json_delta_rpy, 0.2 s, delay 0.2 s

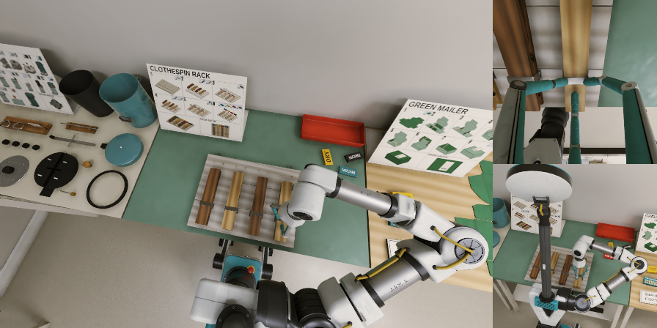R 350 -123 885, -9 1 -100, -50 -86 4, 28, tips 0 -21 198, 19 14 197, -14 8 198. Base. Camera 274 5 1637, 35 7 -93, 18 -98 0

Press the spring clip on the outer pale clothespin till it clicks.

{"arm": {"position": {"x": 0.4, "y": 0.4, "z": -0.1}, "grip": 0.02, "thumb": {"thumb_x": 0.0, "thumb_y": -9.8, "thumb_z": 3.8}, "index": {"index_x": 10.9, "index_y": 6.4, "index_z": 5.0}, "middle": {"middle_x": -13.2, "middle_y": 7.4, "middle_z": 5.6}}}
